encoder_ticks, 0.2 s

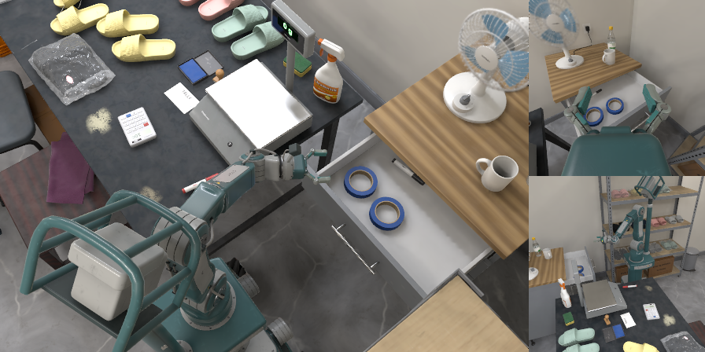R joints 64 -6 135 -107 64 -50, 44 -437 381, -54 -84 -7, -84 54 4, 70. Camera -392 77 1580, 38 -27 -89, -59 -81 -1
2774,1980,3589,825,2777,1482,70

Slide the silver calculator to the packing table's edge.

2774,1981,3589,825,2777,1482,70
